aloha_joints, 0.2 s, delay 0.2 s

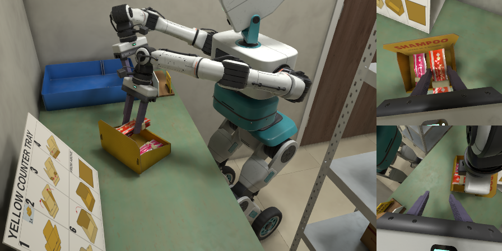R joints 112 38 -87 82 121 -98 -53, 473 -143 174, -7 30 -95, 97 24 0, 66. L joints 112 -1 -103 64 95 -84 79, 578 -24 85, 33 8 -94, 25 -97 0, 51. Torso joints 197. Base. Camera 950 835 748, -48 -66 -58, -82 57 3
[1.947, -0.026, -1.794, 1.125, 1.663, -1.460, 1.375, 0.40, 1.960, 0.661, -1.517, 1.440, 2.109, -1.713, -0.924, 0.51, 0.197, 0.000, 0.000, 0.000]

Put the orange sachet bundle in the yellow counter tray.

[1.935, -0.028, -1.795, 1.108, 1.656, -1.454, 1.364, 0.31, 1.960, 0.661, -1.517, 1.440, 2.109, -1.713, -0.924, 0.51, 0.197, 0.000, 0.000, 0.000]
